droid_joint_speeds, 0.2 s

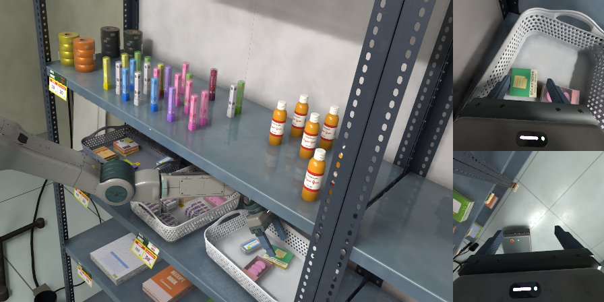R joints 48 0 68 0 -116 0, 725 -240 82, 0 0 -100, 0 -100 0, 110. L joints 61 9 30 30 -63 135, 905 294 61, 53 -32 -79, -52 -86 0, 78. Torso joints 875. Camera 621 -659 908, 9 86 -49, 99 -4 11

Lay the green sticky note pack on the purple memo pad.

[0.00, 0.00, 0.01, 0.00, -0.01, 0.00, 0.00, 0.00, 0.01, 0.23, -0.05, -0.21, 0.12, 0.29, -0.086]
